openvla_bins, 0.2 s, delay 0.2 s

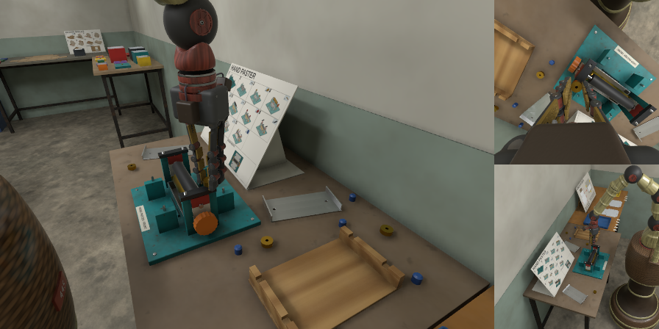R -78 22 564, 3 87 49, -90 -19 39, 23. Base. Camera 433, -3 -87 -49

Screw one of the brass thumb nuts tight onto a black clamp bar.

128 128 128 128 130 129 73 128 128 128
